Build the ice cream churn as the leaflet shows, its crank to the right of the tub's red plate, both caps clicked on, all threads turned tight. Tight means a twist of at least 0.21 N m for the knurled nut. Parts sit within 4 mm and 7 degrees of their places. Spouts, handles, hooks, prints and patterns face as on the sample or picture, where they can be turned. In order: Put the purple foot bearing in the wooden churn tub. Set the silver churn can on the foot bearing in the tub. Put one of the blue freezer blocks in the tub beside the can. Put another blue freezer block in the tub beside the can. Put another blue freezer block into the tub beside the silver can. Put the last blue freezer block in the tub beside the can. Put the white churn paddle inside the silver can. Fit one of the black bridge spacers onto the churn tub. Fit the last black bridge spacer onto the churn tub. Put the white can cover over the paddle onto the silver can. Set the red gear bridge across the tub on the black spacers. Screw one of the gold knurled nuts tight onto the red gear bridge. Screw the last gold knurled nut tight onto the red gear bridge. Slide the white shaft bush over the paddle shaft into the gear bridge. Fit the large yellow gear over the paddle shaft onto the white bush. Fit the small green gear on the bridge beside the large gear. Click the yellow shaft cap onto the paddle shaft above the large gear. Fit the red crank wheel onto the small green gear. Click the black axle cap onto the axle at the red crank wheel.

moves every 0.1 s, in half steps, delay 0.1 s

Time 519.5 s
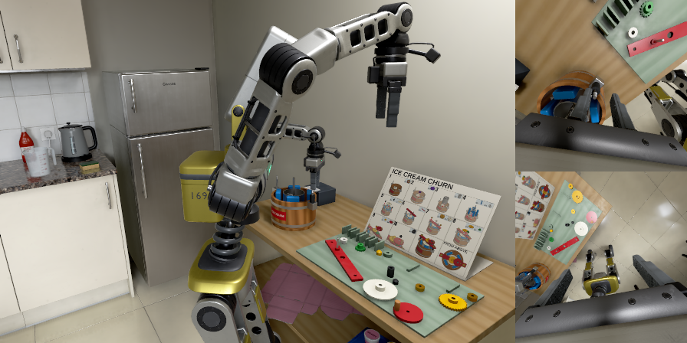C518 R572540456500600500487500401110e513509422 L557629593500600500455500411035e493571620

L552526414500508500500
L552534412500508500500
L552536412500506498500
L552536412498506500500
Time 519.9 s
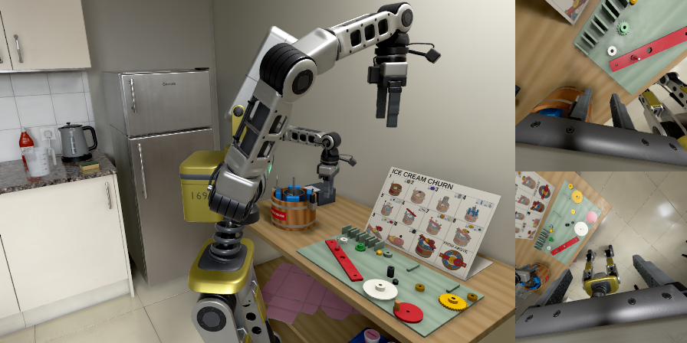C518 R572540456500600500487500401110e513509422 L567634576499600500451500413035e510576620

L552536412498508500500
L552536412500508498500
L550536412500508498500e589530450
L550536412500508500500e586526442
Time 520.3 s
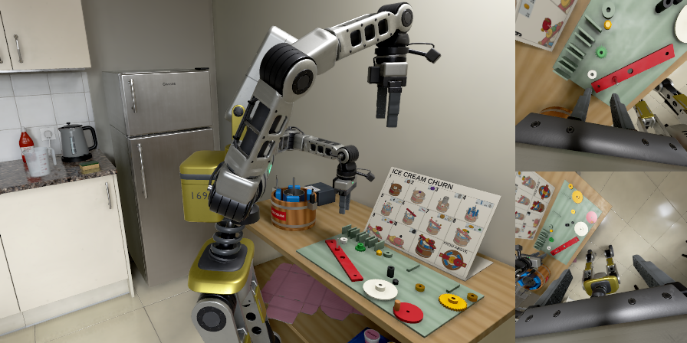C518 R572540456500600500487500401110e513509422 L578642556500600500446500416035e532584611

L552534412500508500500
L554534411500506498500
L552536412498506498500
L550536412498508500500
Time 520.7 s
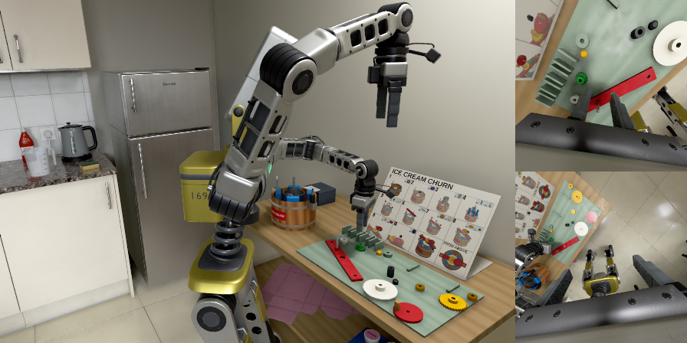C518 R572540456500600500487500401110e513509422 L590650537499600501441500419035e550591596

L550536414500508500500
L550536416500508498500
L541536429
L531536449498504498500
